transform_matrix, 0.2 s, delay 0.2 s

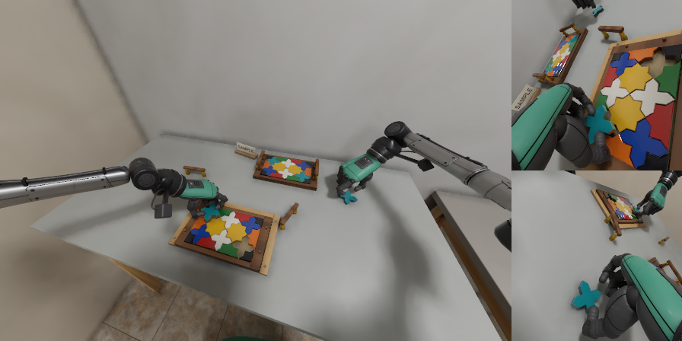R 564 -255 27, 0 2 -100, -41 91 2, 24, tips 16 19 106, 16 74 108, 6 43 74, -10 40 66, -21 39 59. L 444 185 30, 0 0 -100, -56 83 0, 17, tips 17 -24 107, 17 -68 108, 7 -45 63, -10 -42 56, -22 -42 51. Base. Head 6 33. Camera 152 9 467, 75 9 -66, 10 -99 -1
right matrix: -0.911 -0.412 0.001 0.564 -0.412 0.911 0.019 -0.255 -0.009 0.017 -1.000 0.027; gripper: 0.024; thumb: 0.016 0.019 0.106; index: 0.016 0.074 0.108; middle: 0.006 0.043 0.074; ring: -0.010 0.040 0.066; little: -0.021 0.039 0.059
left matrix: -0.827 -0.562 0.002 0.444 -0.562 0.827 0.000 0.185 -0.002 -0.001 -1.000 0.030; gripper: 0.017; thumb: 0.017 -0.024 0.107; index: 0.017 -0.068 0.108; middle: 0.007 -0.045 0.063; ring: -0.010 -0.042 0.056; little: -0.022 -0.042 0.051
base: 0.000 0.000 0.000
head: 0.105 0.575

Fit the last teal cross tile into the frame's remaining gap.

right matrix: -0.908 -0.420 0.002 0.565 -0.420 0.908 0.003 -0.256 -0.003 0.001 -1.000 0.024
left matrix: -0.826 -0.563 0.001 0.444 -0.563 0.826 -0.001 0.185 0.000 -0.002 -1.000 0.030; gripper: 0.002; thumb: 0.017 -0.032 0.103; index: 0.018 -0.058 0.104
head: 0.104 0.575
